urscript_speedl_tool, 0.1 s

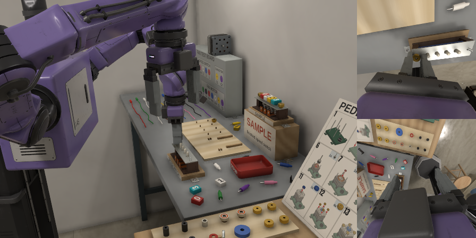R -21 232 722, 1 100 0, -77 0 -64, 94. L -30 473 1088, 0 100 0, -5 0 -100, 23. Base. Camera 545, -2 35 94, 100 6 0

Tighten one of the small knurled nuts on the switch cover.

speedl(in_tool([0.000, 0.000, 0.000, 0.00, 0.00, 0.00]), a=5) # right
rq_move(0) # right
speedl(in_tool([0.000, 0.000, 0.000, 0.00, 0.00, -2.12]), a=5) # left
rq_move(194) # left
set_base([0.000, 0.000, 0.00])
